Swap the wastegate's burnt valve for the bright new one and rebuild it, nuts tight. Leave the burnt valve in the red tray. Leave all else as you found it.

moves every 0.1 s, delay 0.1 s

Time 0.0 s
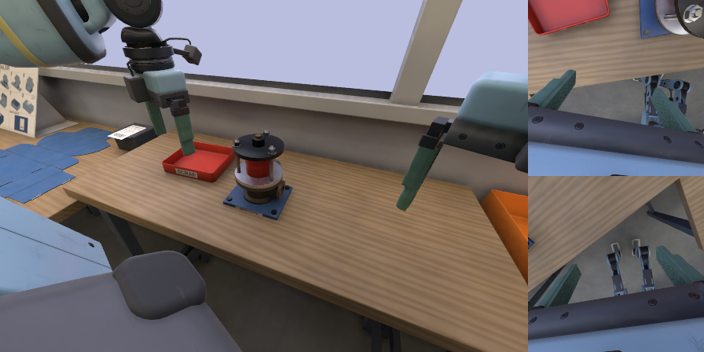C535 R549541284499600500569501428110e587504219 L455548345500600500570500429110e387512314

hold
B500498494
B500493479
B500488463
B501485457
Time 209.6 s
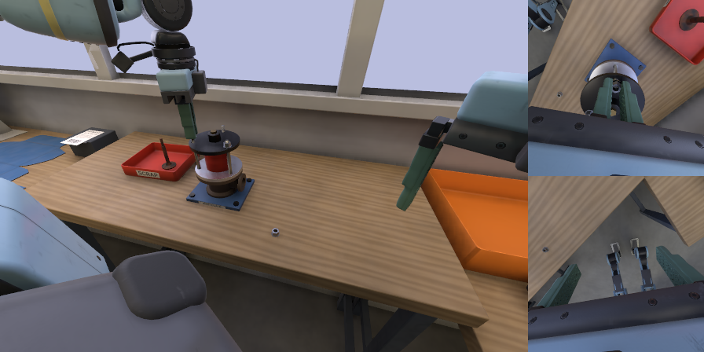C535 R549541284499600500569501428110e587504219 L461550355500600499487501599012e398494310

hold
hold
L500500501501525500500
L500500501500550500500
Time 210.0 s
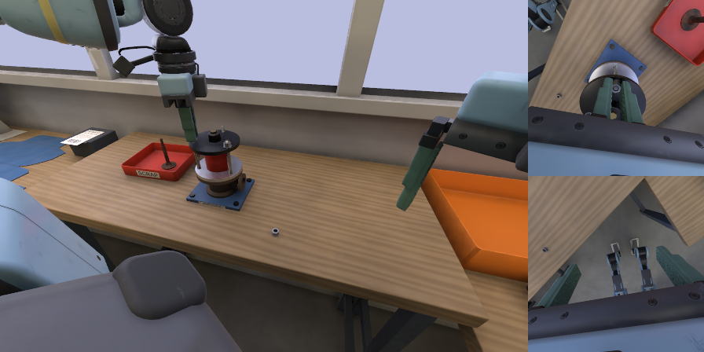C535 R549540284499600500569501428110e587504219 L461551355500600499492500600012e397496312

L500500501500558500500
L500500500500558500500
L500500500500558500500
L500500500500559500500
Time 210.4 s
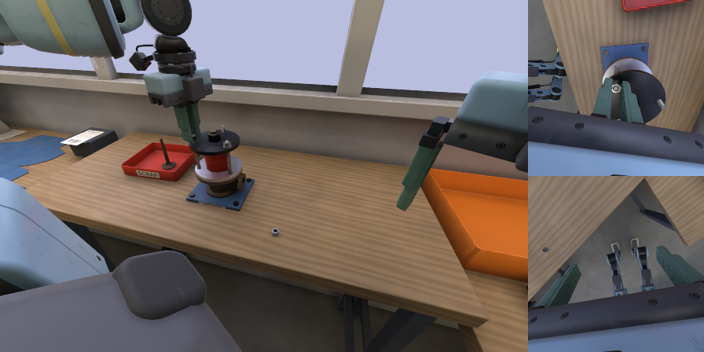C535 R549541284499600500569501428110e587504219 L461551355500600500572500570012e394506318

L500500500500559500500
L499500500499558500500
L499500500499558500500
L499500500500559500500
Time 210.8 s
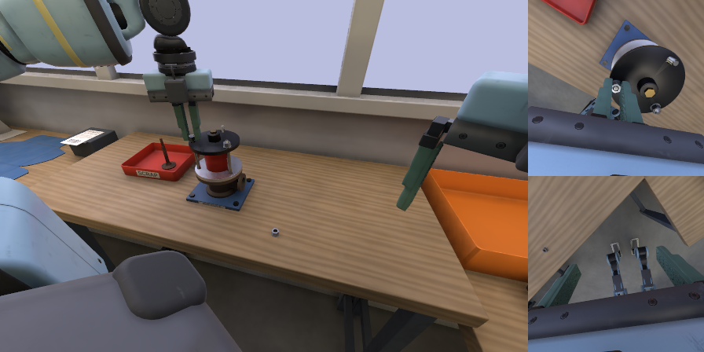C535 R549541284499600500569501428110e587504219 L461551356500600500599500488012e394513322

L499500500500559500500
L499500500500559500500
L499500500500559500500
L499500500500559501500
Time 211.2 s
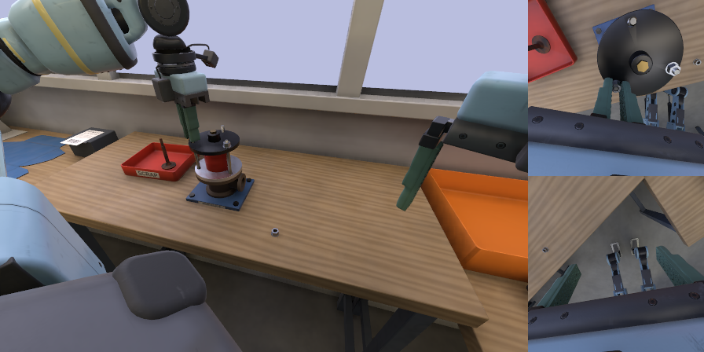C535 R549541284499600500569501428110e587504219 L461551356500600500552500415012e394518324

L499500500500558501500
L499500500500558500500
L499500500500559500500
L499500501500559500500
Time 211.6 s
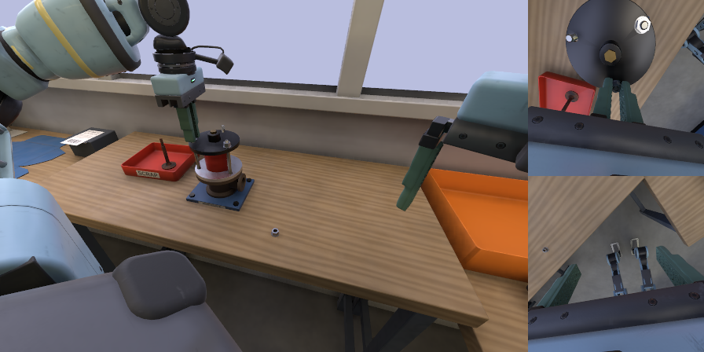C535 R549541284499600500569501428110e587504219 L461551355500600500466500406012e394520326

L499500501500559500500
L499500501500559500500
L499500501500559500500
L499500501500559500500
